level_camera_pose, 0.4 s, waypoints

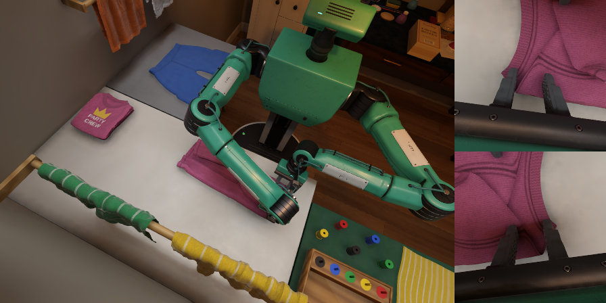R 243 862 243, 9 96 26, 88 5 -48, 34. L 295 864 337, -15 96 -22, -87 -2 49, 34. Base. Camera 1664, 8 87 49, 100 -9 0
R561716311509596526588505452034 L574716334485596478413498549034 B500500500

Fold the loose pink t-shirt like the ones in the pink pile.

hold
